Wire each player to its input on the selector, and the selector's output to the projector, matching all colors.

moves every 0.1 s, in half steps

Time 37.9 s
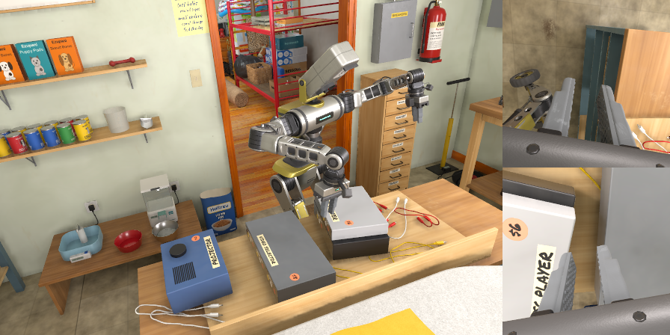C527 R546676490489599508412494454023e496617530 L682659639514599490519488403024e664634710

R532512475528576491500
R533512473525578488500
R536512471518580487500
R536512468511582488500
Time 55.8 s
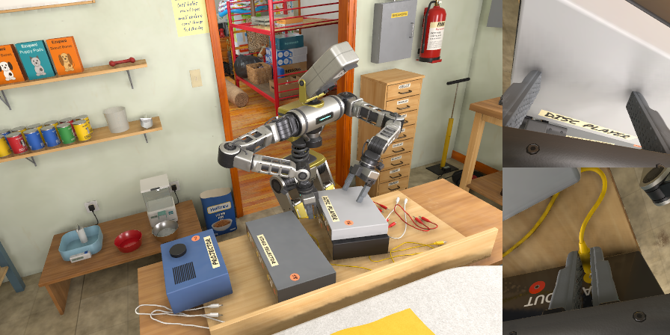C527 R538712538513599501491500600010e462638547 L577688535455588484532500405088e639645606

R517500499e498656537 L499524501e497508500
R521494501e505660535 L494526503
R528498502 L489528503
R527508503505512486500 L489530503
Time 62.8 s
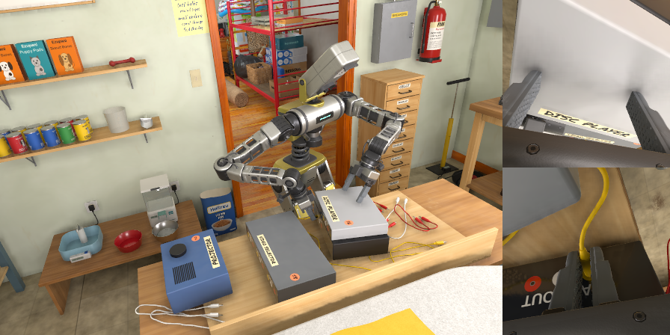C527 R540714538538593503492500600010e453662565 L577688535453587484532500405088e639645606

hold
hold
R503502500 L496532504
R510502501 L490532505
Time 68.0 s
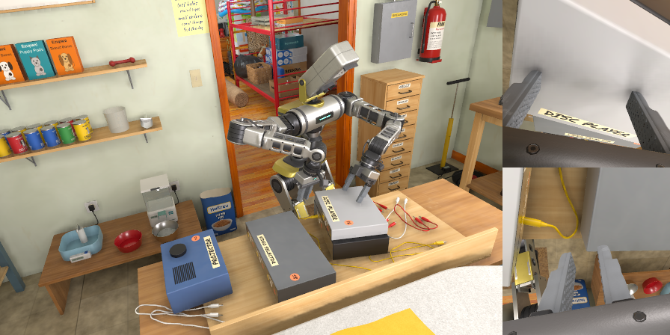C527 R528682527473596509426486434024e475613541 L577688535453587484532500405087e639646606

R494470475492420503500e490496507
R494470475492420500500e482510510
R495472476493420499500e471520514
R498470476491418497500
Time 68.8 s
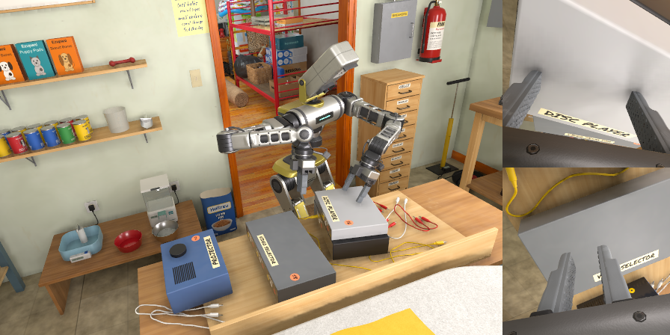C527 R527668518490596473532478408024e463624547 L577688535453587484532500405087e639646606

R501472484508422500500
R500474486511422500500
R500474486511422502500
R498474487510426504500
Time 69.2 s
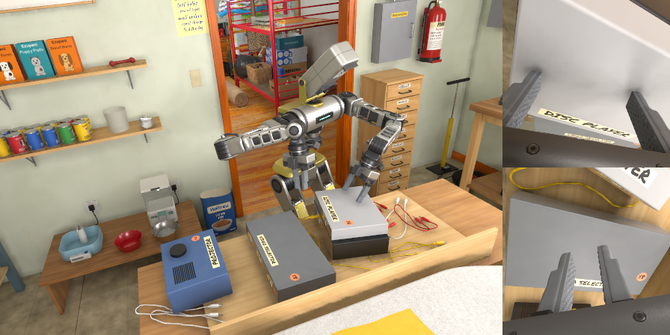C527 R527662516504598479577484438024e460632549 L577688535453587484532500405087e639646606

R498480490509440505500
R500486492506458503500
R500494494503478503500
R500498497501492501500
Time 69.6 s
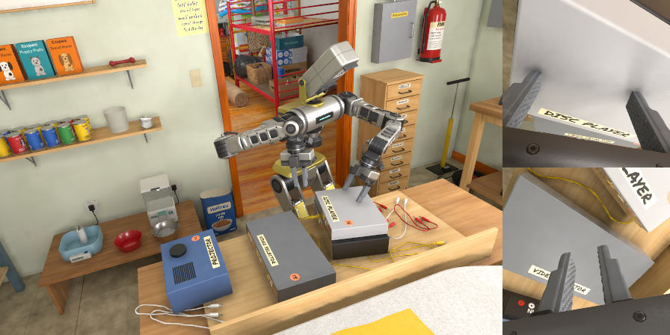C527 R526659515507598484591487460024e460630549 L577688535453587484532500405087e639646606

R501502499
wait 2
R500502497
hold
R497502497
hold
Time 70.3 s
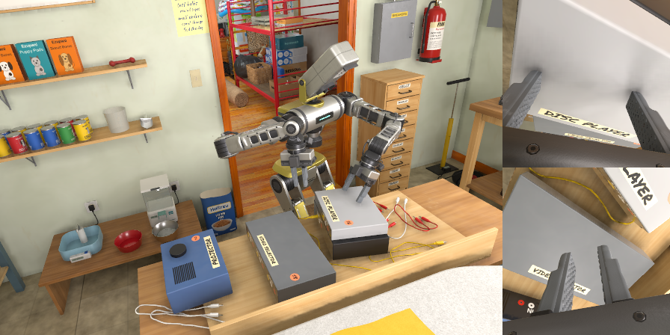C527 R526660515507599484591488460024e460630549 L577688535453587484532500405087e639646606

R497502497500502500500
hold
R497502497
R497502497501502499500
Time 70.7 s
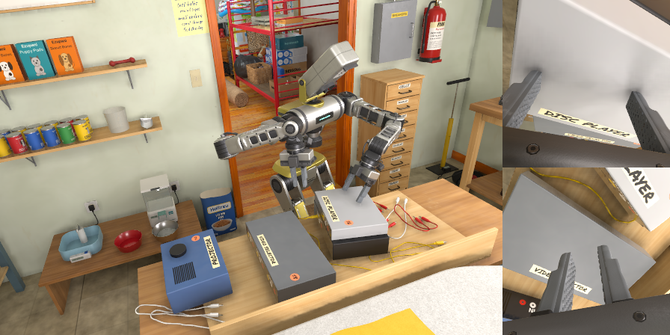C527 R526660515506599484591487459024e460631549 L577688535453587484532500405087e639646606

R497502497e497500506
R497502497e496496504
R496502496e496498504
R497504497500502500500e499502501
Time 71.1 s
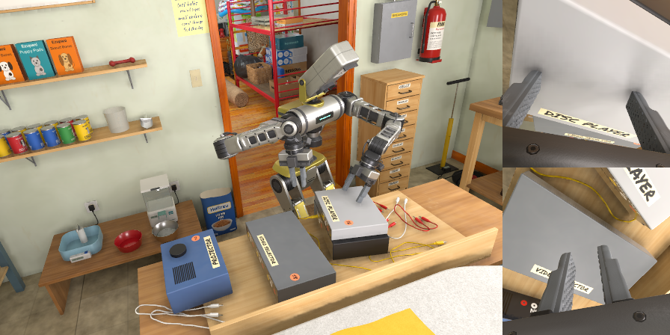C527 R525660514507599484590487459024e459631550 L577688535453587484532500405087e639646606

R497504497e499502501
R497504497501502499500e497498503
R499504499e495494506
Re497488506
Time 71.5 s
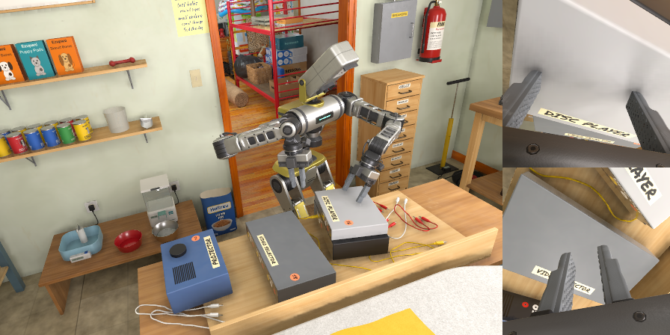C527 R524660514508598485589486457024e458631551 L577688535453587484532500405087e639646606

R499504499
R500504497503500500500
Re508532488
R501504499e507530490
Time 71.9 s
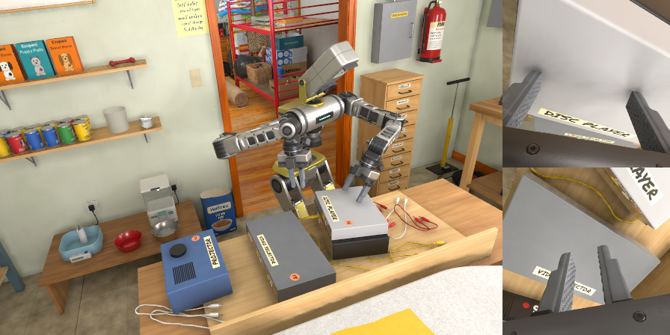C527 R524660515508599485589487457024e459633550 L577688535453587484532500405087e639646606

Re503516497 L502532504
R504502498500500500500e500502500
hold
R504502498500498500500
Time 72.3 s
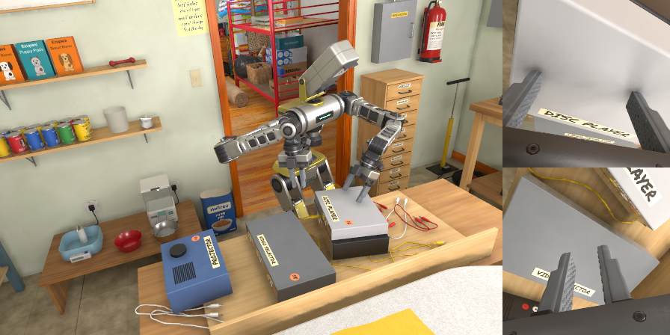C527 R525661515508599485589486457024e460635549 L577688535453587484532500405087e639645606

R504502498
R504500498
Re529574469
R504500496500498500500e524570468
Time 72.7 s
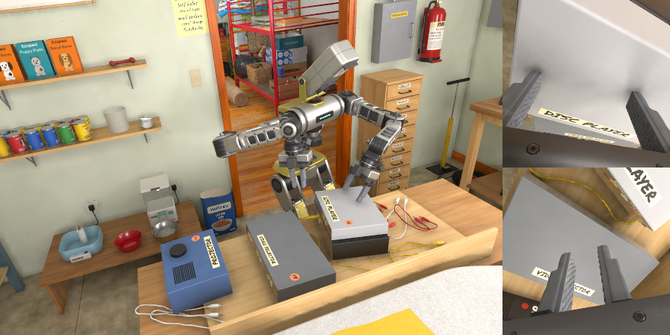C527 R525661515508599485589487457024e459634550 L577688535453587484532499405087e639645606

R510498495
R504496498500498503500
R503500500500498503500e496472504 Le500512503
Re492466509
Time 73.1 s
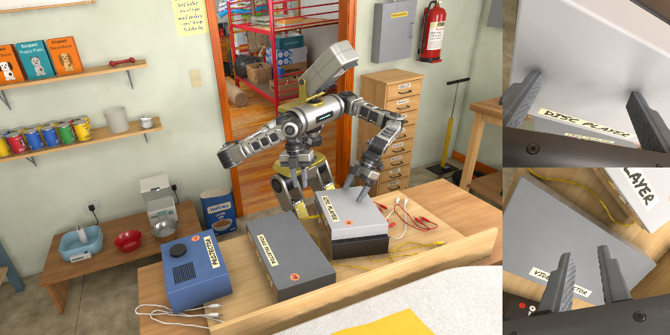C527 R526660515507599486591487460024e463639546 L577688535453587484532500405087e639645606

R500498497
R497500497500502500500
hold
Re503500500
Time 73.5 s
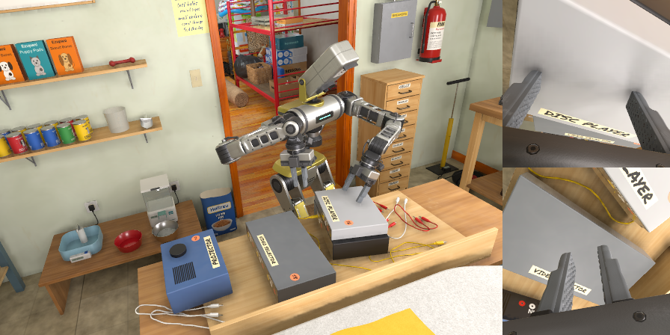C527 R526660514507599485591487459024e462635547 L577688535453587484532500405087e639645606

R501500499499498501500e504500498
Re504500498
Re503500500
Re503496500
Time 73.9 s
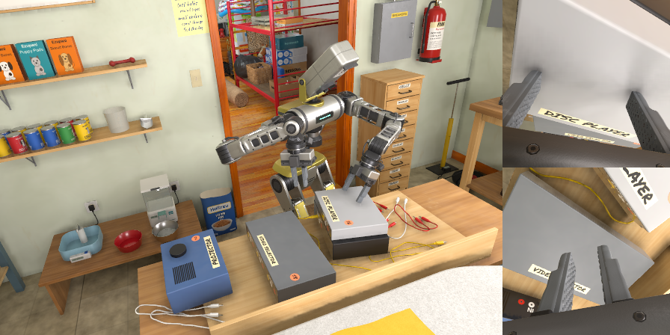C527 R526659515506599484591488460024e462635547 L577688535453587484532500405087e639646606

Re501498501
Re501498501
Re501498501
hold
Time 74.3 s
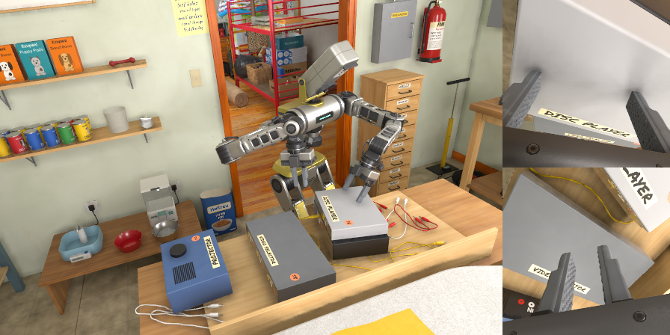C527 R526659515506599484591488460024e462635547 L577688535453587484532500405087e639646606

R501502496500506500500 L502526504
R505504491498518496500 L501512501
R509506484494536492500 L501492501501500496460
R513510477491556489500 L503468503501500496460
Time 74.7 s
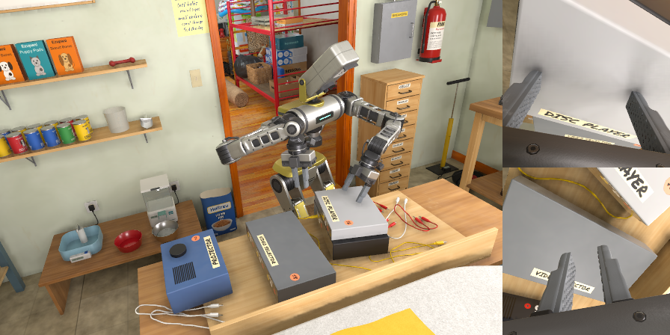C527 R527660513507598481584484449024e462635547 L577688535455588484532500405074e638645605

R516510474487568488500 L515448514501500496460
R516512471484574488500 L547454544501500493477
R515512473483578489500 L576468574502502489500
R515512473484578491500 L593478590502502486500
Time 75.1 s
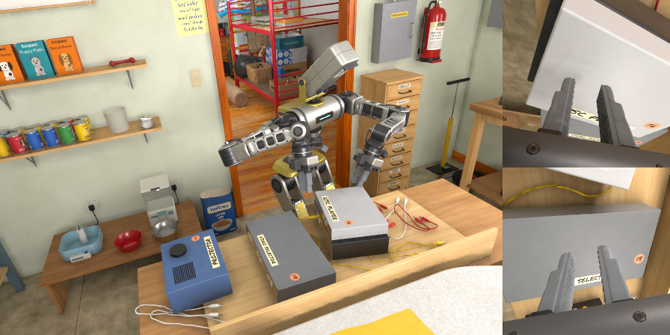C527 R531662507502595468545471416024e465636544 L586679543459590485532499405024e647639611

R515512473486578492500 L595480595502502483500
R513514474491580489500 L596482596502502483500
R515514475495580482500 L598482597504502484500
R516514477498580476500 L598482597504502484500
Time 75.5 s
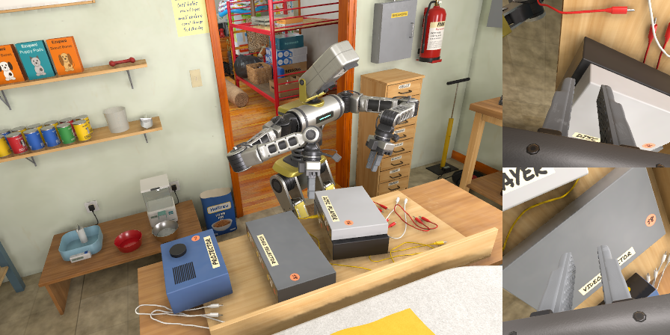C527 R534665501490593465489464407024e474639538 L606675563470594487531496405024e664635629

R519514477498578473500 L595482597502502483500
R519516477499578475500e529502484 L595482597502504483500
R518516478502578480500e533500482 L598482597504504484500
R518514481511578486500e539488479 L598482597504502484500
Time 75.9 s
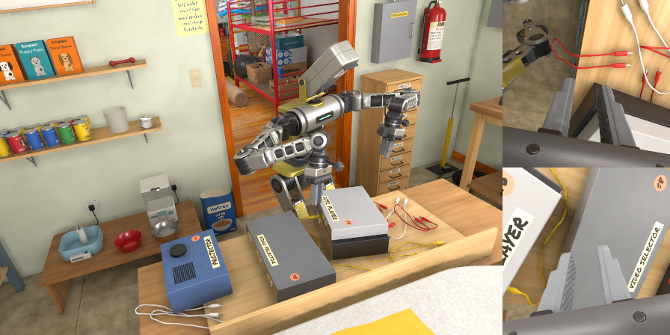C527 R537668496487595471435470430024e480641534 L626671584481598488528494404024e673632651

R518516484519576488500e538478480 L598480597502502483500
R518514484526574486500 L598480597502504483500
R519514485529574484500 L598482597502504483500
R522514485528574482500e528488488 L596482596502502483500
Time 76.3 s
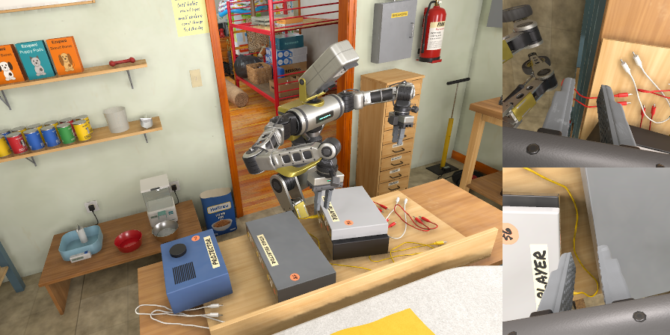C527 R542671493488599497405488472024e489638530 L647667604493599489526491404024e675631675

R522514485525576482500 L596480596502502483500
R522512482519580485500 L598478597502504483500
R523514481517580488500 L596480596502504483500
R526512478517580491500 L595480595502502483500
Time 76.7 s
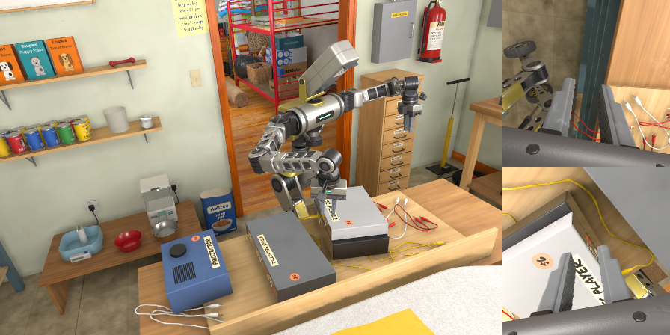C527 R546674490501599514402498521024e493638528 L664663622503599490523489403024e670632698

R525512477515580492500 L589482589501502484500
R525514477512580493500 L572486570501502487500
R525514474510580493500 L547492547503502491500
R523514472507582493500 L523496522
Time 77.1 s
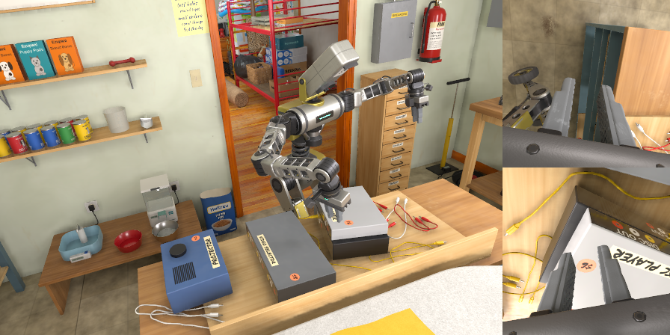C527 R552676484520596519436498577024e496640528 L682659640513599490520488403024e663633710

R523514470504582493500
R522512468501582493500
R522512468498582496500
R520512467498582496500
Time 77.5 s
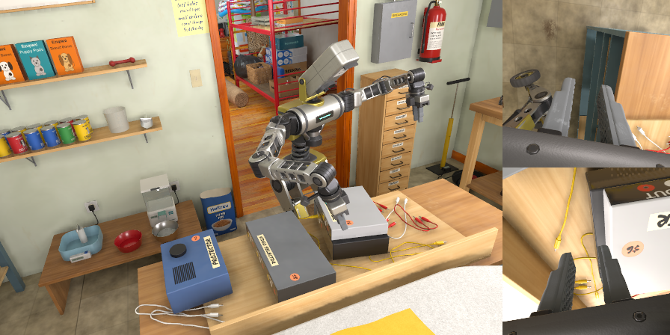C527 R557679478531595504491499600024e493641529 L683659641514599491520488403024e663633711

R517512470498578496500
R513510477497562497500
R509508484497542497500
R505504491499520499500
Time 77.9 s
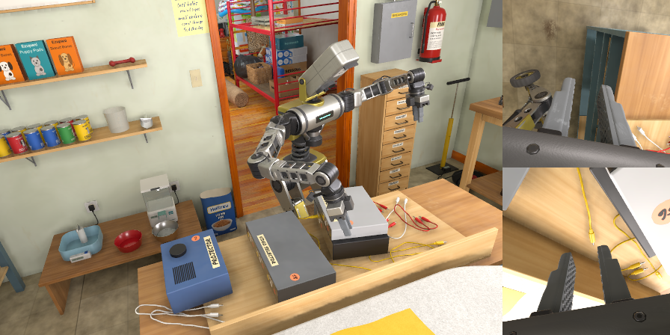C527 R560681472532594488536500593024e492643529 L683659640514599491520488403024e663633711

hold
hold
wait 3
R499500501
hold
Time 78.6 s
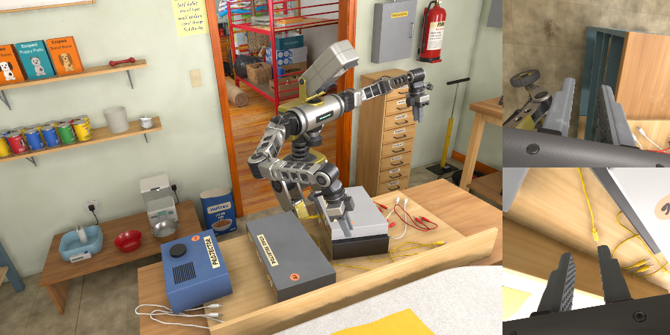C527 R560681472532594487538500592024e492643529 L683659640514599491520488403024e663633711

hold
hold
R518522495501500499500
R539546487503498497500
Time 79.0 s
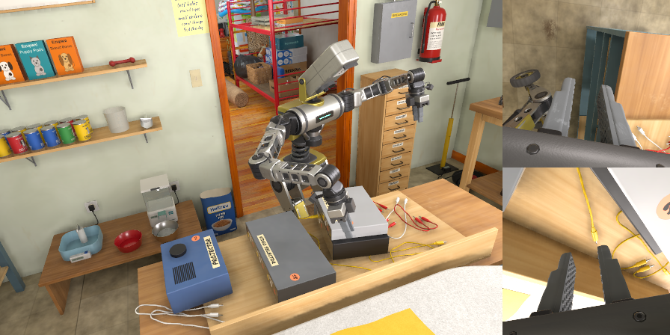C527 R562684472532594488538499593024e493643529 L683659641514599491520488403024e663633711

R564574478506500497500
R577588474506504497500
R569582477503504497500
R549560483501502496500
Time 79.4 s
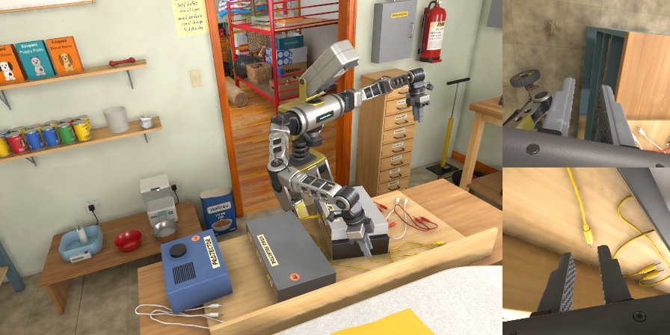C527 R575699467534594490539495592024e509649527 L683659640514599491520488403024e663633711

R525532491
R511510497500500500500
hold
R500498500
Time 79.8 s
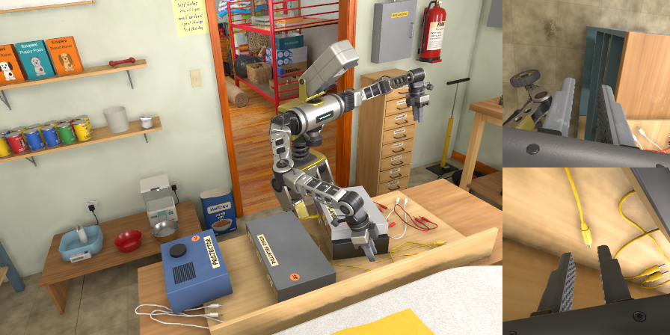C527 R579703466535593491539495592024e514651527 L683659640514599491520488403024e663633711

hold
hold
R508524497
R518552495500502500500
R527570492
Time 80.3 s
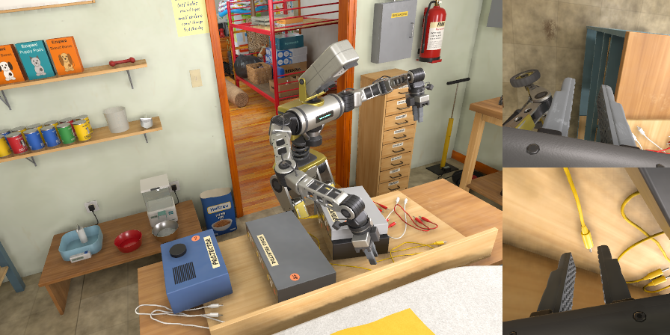C527 R580707466535593491539495592024e517653527 L683659641514599491520488403024e663633711

R527568492
R520552497
R510532498
R501516499
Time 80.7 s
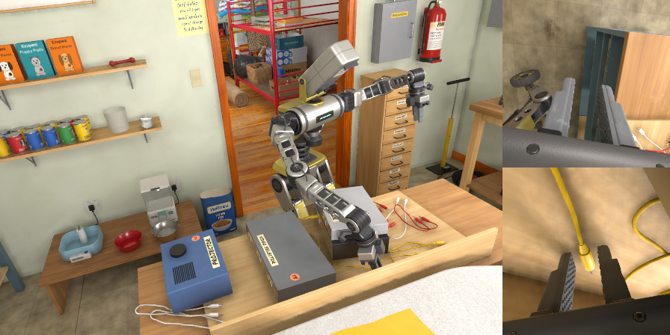C527 R585720464535593491540495592024e527656529 L683659640514599491520488403024e663633711

hold
hold
R499502499500500500476
hold
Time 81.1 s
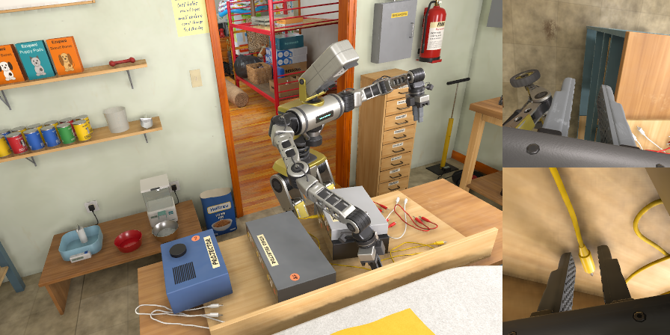C527 R585720464535593490540495592013e527657529 L683659641514599491520488403024e663633711

R500502500
hold
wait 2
R500478500
R500450500
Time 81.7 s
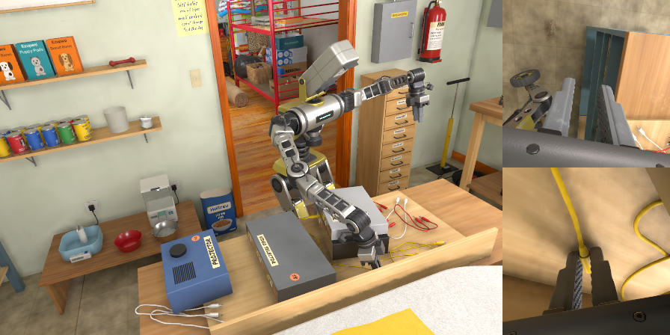C527 R584720464535593490540495592010e526656529 L683659640514599491520488403024e663633711

R497416500
R496394502
R493378502500498500500
R492374503
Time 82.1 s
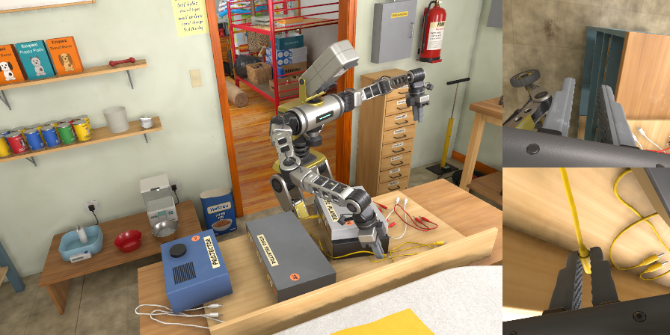C527 R584698464535593490539495592010e520648526 L683659640514599491520488403024e663633711

R490372505
R487374505500498500500
R471382511500494500500
R448396517500490500500
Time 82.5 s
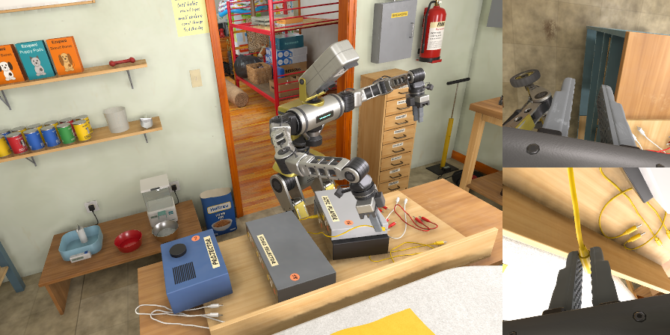C527 R580671466535593491537495593010e516637525 L683659640514599491520488403024e663633711

R416430528500486500500
R392464536500482500500
R381490539500480500500
R380500541500480500500
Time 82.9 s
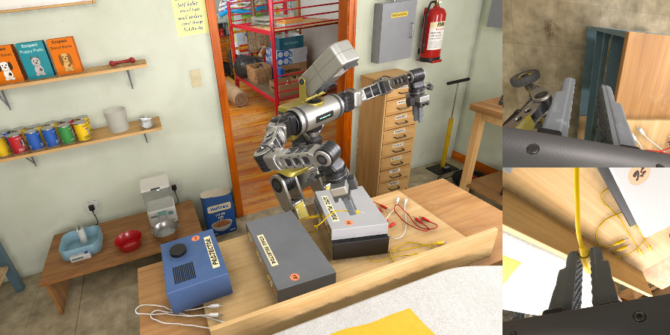C527 R559661473536593494526496596010e496635528 L683659640514599491520488403024e663633711

R378502542500480500500
R377502544500480500500
R377502544499480501500
R377502541499480501500
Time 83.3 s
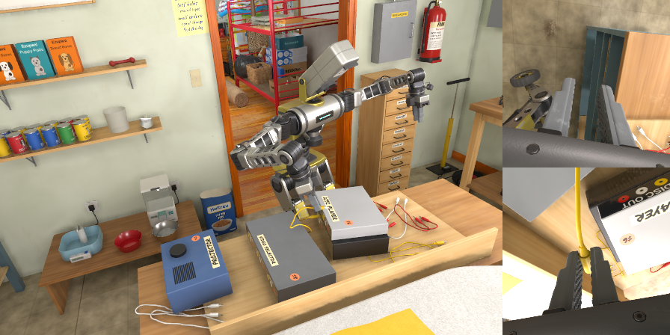C527 R533661482536593498512498599010e474636537 L683659640514599491520488403024e663633711

R377502541500478500500
R378502542500478500500
R380500541500480500500
R380500541499480501500e448492558
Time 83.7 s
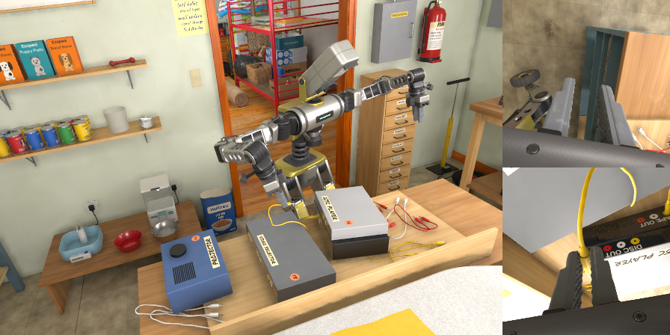C527 R507661491536593503497498600010e458634551 L683659640514599491520488403024e663633711

R377500541499480501500e454498558
R377500541499480501500
R380506541500480500500
R384520539500480500500
